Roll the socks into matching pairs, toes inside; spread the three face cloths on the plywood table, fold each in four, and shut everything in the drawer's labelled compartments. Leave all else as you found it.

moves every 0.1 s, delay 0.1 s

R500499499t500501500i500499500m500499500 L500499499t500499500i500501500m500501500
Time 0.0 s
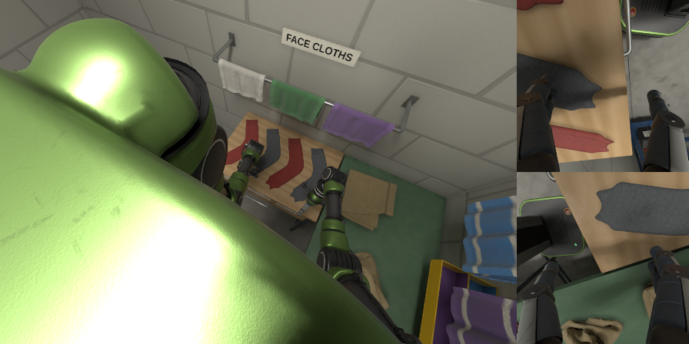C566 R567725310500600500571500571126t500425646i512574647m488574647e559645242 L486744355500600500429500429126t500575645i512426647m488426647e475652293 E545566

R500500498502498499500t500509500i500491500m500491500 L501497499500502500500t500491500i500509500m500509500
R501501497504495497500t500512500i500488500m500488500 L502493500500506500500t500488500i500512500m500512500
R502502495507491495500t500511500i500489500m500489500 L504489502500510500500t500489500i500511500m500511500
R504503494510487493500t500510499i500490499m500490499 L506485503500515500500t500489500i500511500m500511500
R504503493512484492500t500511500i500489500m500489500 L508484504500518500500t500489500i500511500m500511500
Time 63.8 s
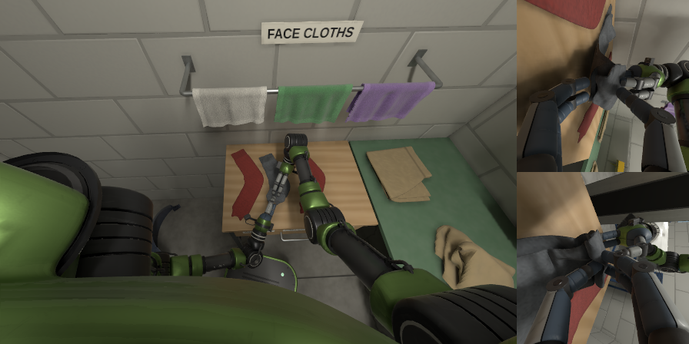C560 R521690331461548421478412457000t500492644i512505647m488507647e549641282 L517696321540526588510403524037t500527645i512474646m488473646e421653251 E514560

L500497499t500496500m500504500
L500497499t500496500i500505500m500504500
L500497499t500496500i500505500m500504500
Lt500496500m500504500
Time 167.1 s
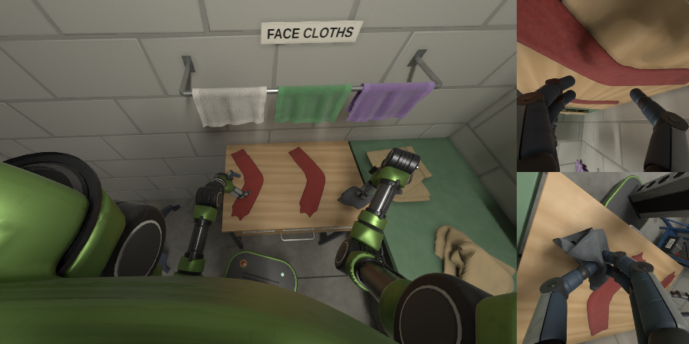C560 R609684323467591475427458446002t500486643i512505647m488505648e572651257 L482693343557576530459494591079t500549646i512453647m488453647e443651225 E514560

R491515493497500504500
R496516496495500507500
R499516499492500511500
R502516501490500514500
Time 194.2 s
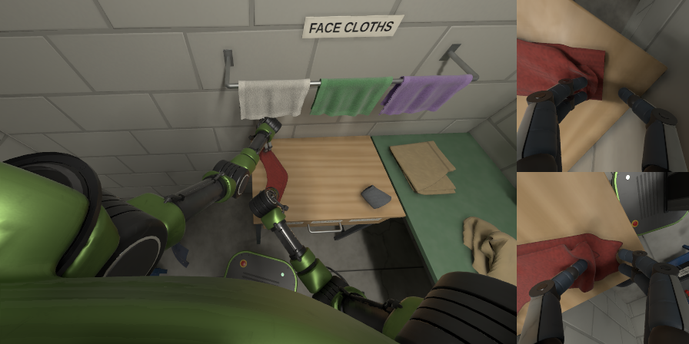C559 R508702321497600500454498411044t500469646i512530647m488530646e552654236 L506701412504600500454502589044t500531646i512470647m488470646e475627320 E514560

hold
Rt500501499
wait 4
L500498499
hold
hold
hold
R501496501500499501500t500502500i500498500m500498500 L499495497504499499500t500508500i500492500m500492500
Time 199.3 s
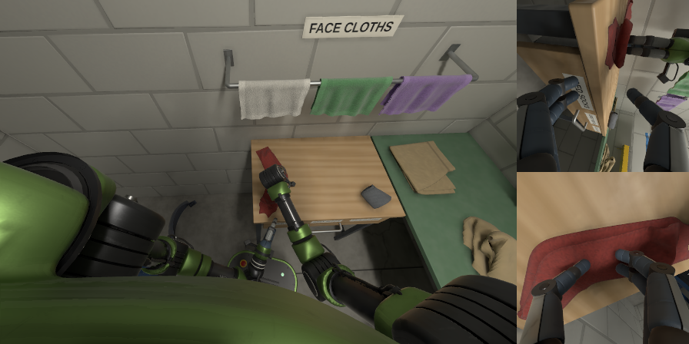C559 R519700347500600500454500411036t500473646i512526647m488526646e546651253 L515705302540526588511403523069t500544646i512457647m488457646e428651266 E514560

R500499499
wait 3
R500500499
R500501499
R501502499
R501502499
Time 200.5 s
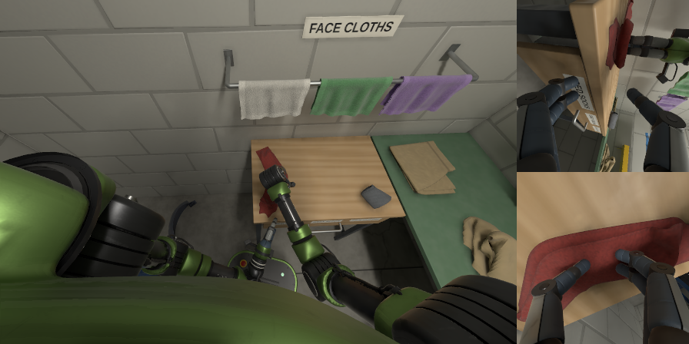C559 R519701347500600500454500411036t500473646i512526647m488526646e546651253 L515705302540526588511403523069t500544646i512457647m488457646e428652266 E514560

R501502495
R503502492
R504501488
R505501486
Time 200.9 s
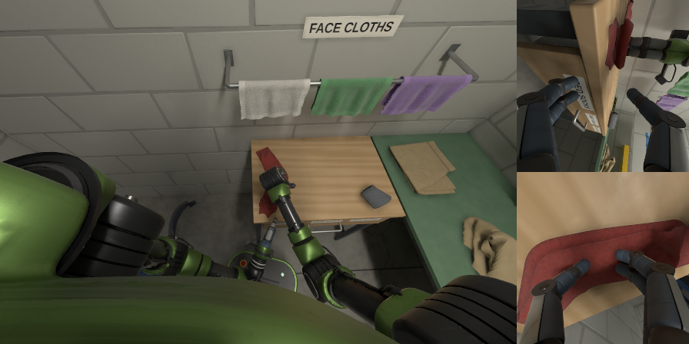C559 R519702346500600500454500411036t500473646i512526647m488526646e547652252 L515705302540526588511403523069t500544646i512457647m488457646e428652266 E514560

R505501485
R506501484500501500500
R505501485
R506501484
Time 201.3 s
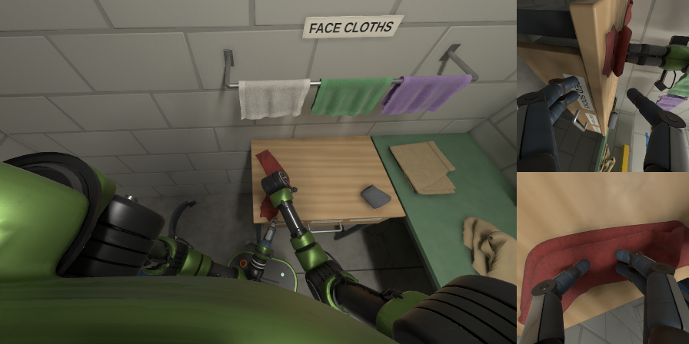C559 R521702341500600500454500411036t500473646i512526647m488526646e548653248 L515705302540526588511403523069t500544646i512457647m488457646e428652266 E514560

R505501484
R505501484i500501500
R505501484
R506501484
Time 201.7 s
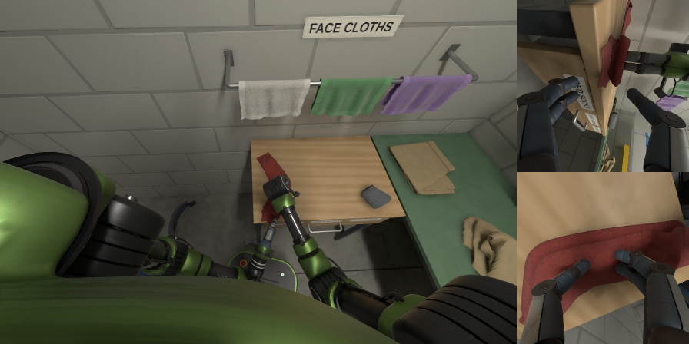C559 R522702337500600500454500411036t500473646i512525646m488526646e550653243 L515705302540526588511403523069t500544646i512457647m488457646e428652266 E514560

R506501484m500500501
R505501485i500502501
R505501486
R504501487
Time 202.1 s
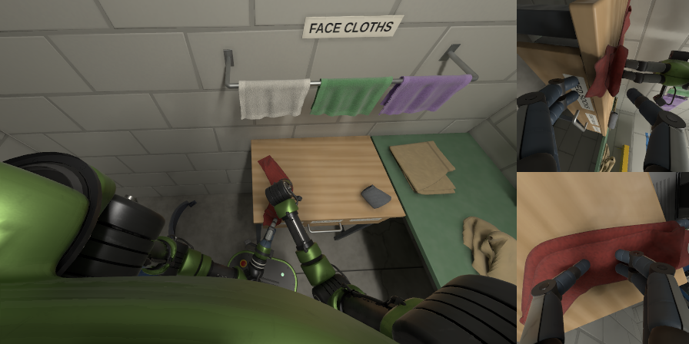C559 R524702332500600500454500411036t500473646i512526646m488525647e553654239 L515705302540526588511403523069t500544646i512457647m488457646e428652266 E514560

R503502489m500501500
R502502492
Rm500502500
Rt500501499
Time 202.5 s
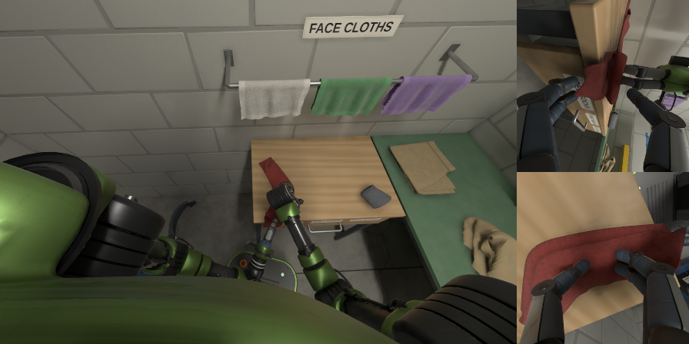C559 R525702329500600500454500411036t500473646i512526647m488525647e554654236 L515705302540526588511403523069t500544646i512457647m488457646e428652266 E514560

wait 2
Ri500502500
Rt500500501
Ri500503501m500502501 L499499500500499500500
L496498502501498499500
R500501498 L495498503502497499500
R500501497t500499500m500502500 L495498503502496499500
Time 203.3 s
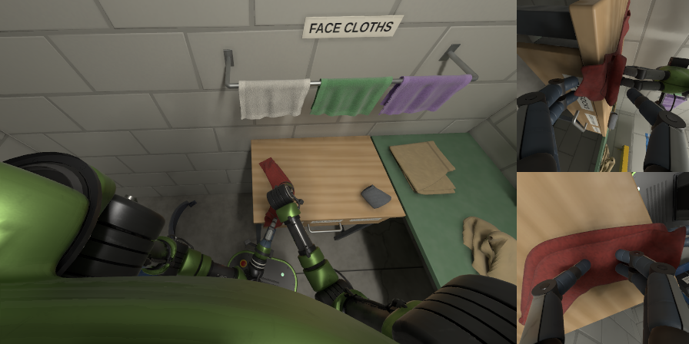C559 R525702329500600500453500411035t500474645i512526647m488526647e554654235 L514705302539525588511403523069t500544646i512457647m488457646e428652266 E514560

R500501494 L497497501502496499500
R501502491m500502500 L498497500
R501502488 L500496499
R502501486 L500495499
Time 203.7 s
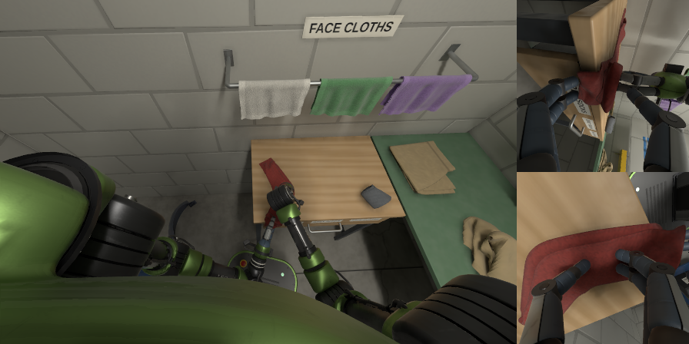C559 R525702328500600500454500411036t500473645i512526647m488526646e555654234 L513704303536523590509403522069t500544646i512457647m488457646e429652266 E514560

R502501485 L501494499
R502501485 L501493499
R501502488 L501494499
R500502492
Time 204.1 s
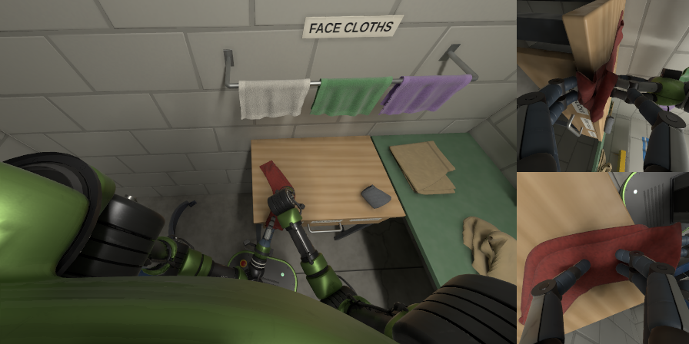C559 R526702324500600500454500411036t500473645i512526647m488526646e556654231 L513703303536523591508403521069t500544646i512457647m488457646e428652266 E514560

L500498499
hold
Rm500501501
hold
hold
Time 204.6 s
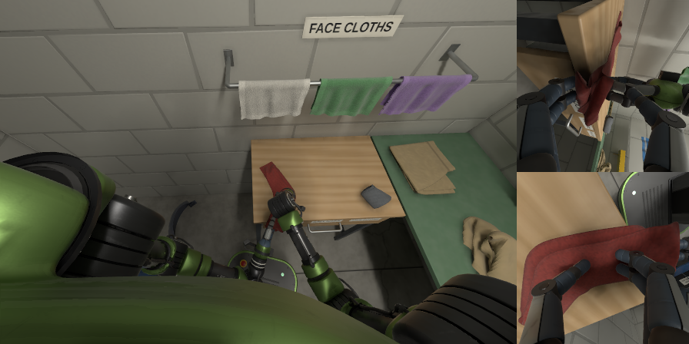C559 R526702322500600500454500411036t500473645i512526647m488526646e557654229 L513702303536523591508403521069t500544646i512457647m488457646e427651266 E514560

Rt500499500i500503500
hold
L501500500
hold
R500501499i500503501
L500500499
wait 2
L500501499t500495500i500505500m500505500
Rt500500501m500502500
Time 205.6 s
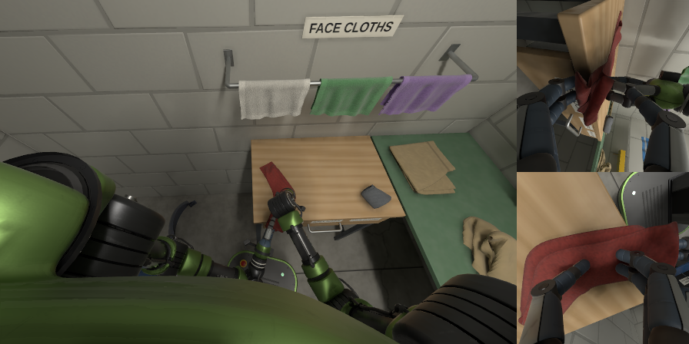C559 R526702321500600500454500411037t500473645i512527646m488526647e557654229 L513702303536523591508403521069t500544646i512457647m488457646e428651266 E514560

Ri500502501 L500501498t500495500i500505500m500505500
L500501498t500495500i500505500m500505500
L499501498t500495500i500505500m500505500
L499501499t500495500i500505500m500505500
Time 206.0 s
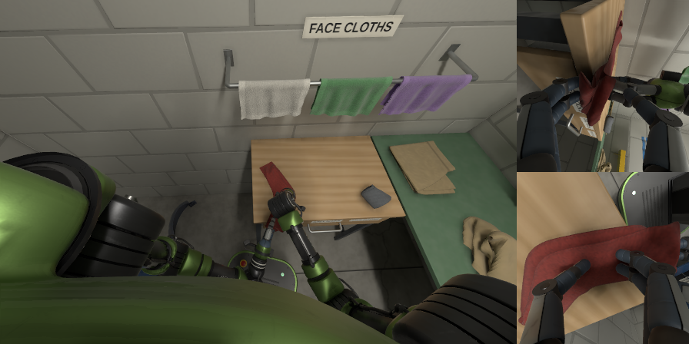C559 R526702322500600500454500411036t500473646i512526647m488526647e557654229 L513702303536523591508403521059t500538646i512462647m488462646e428652266 E514560

L499501499t500495500i500505500m500505500
Rt500499500 L500502499t500495500i500505500m500505500
L500502498t500495500i500505500m500505500
Ri500502501 Lt500495500i500505500m500505500
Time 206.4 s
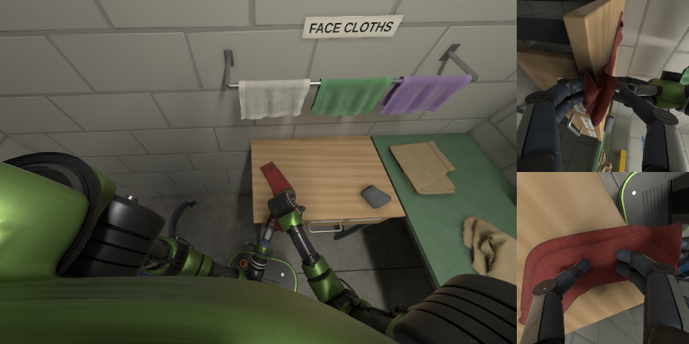C559 R526702322500600500454500411036t500473646i512526647m488526647e557654229 L513703303536523591508403521048t500533646i512468647m488468647e428652266 E514560

Rt500500499 L500501498t500495500i500505500m500505500
L500501499t500495500i500505500m500505500
L499501499t500494500i500505500m500505500
Rt500499500 L499502499t500495500i500505500m500505500
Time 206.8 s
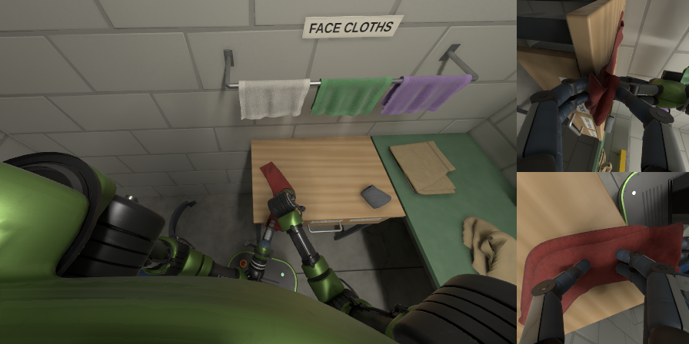C559 R526702321500600500454500411036t500473645i512526647m488526647e557654229 L513703302536523591508403521035t500526646i512474647m488474647e429652266 E514560

Ri500502500 L499502498t500494500i500505500m500505500
Lt500494500i500505500m500505500
L500502498t500494500i500505500m500505500
L500503498t500494500i500505500m500505500
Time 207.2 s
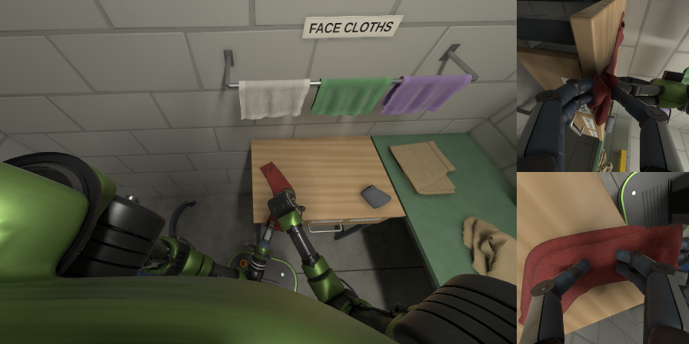C559 R526702321500600500453500411036t500473645i512526647m488526646e557654229 L513704302536523591508403521024t500520646i512479647m488479647e429652266 E514560

Rm500501501 L500503498t500494500i500505500m500505500
L500503499t500494500i500505500m500505500
L500503499t500494500i500505500m500505500
L500504499t500494500i500505500m500505500
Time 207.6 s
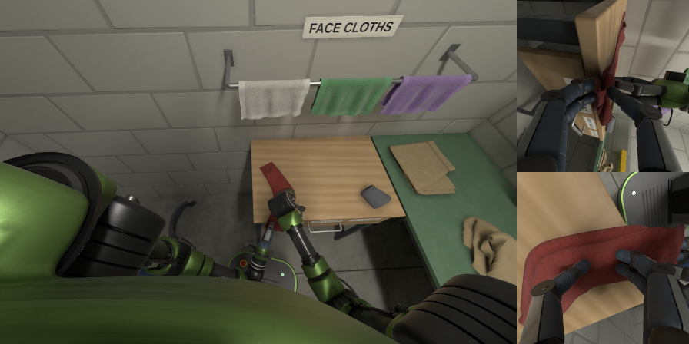C559 R526702321500600500454500411036t500473645i512526646m488526647e557654229 L512705302536523591508403521011t500513646i512485647m488484647e430652266 E514560

L500504498t500494500i500506500m500506500
L500504498t500493499i500506499m500507499
Rt500499501 Lt500497499i500507499m500508499
Ri500501501m500501500 Li500508499m500508499
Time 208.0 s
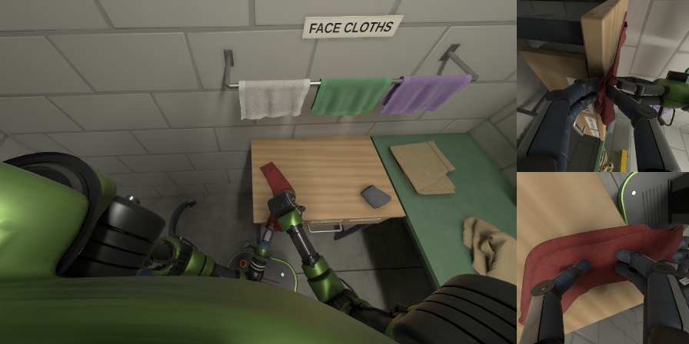C559 R526702321500600500454500411036t500473645i512526646m488526647e557654229 L512706301536523591508403521007t500511647i512488648m488487648e431652266 E514560

Lt500497498m500509499
L500501500i500508499m500509498
Li500509499m500510498
Lt500492497i500505498m500507497
Lt500482492i500511494m500513494
